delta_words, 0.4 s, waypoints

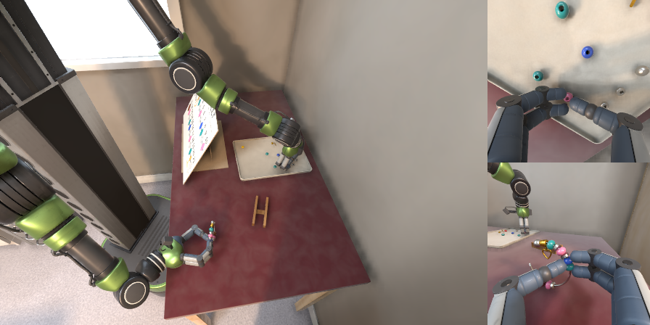R -78 668 250, 96 -1 28, 28 -16 -95, 5, tips 0 -12 129, 12 11 130, -12 11 130. L 198 724 587, -2 100 -2, 74 3 67, 2, tips 0 10 128, 12 -12 131, -12 -7 130. Base. Camera 732, 2 77 64, 100 -2 0

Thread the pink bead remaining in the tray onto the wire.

R right 0 close 5t500504498i500495497m500497499 L left 1 up 23 tipaway 0 close 2t500498499i500504498m500499500 B500500500
